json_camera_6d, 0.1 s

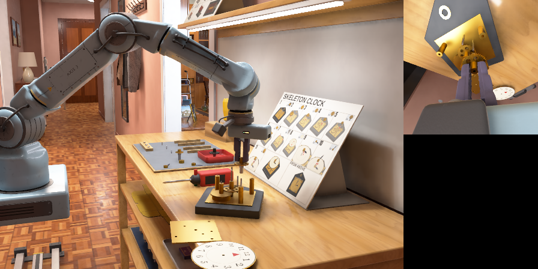R 99 58 1079, 0 98 19, 89 9 -44, 11. Base. Camera 387, 0 -98 -19
{"arm": {"position": [0.099, 0.058, 1.079], "rotation": [0.450, -0.168, 0.877, 0.893, 0.086, -0.442], "gripper": 0.011}, "base": [0.000, 0.000, 0.000]}

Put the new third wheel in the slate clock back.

{"arm": {"position": [0.098, 0.063, 1.080], "rotation": [0.450, -0.164, 0.878, 0.893, 0.076, -0.444], "gripper": 0.000}, "base": [0.000, 0.000, 0.000]}
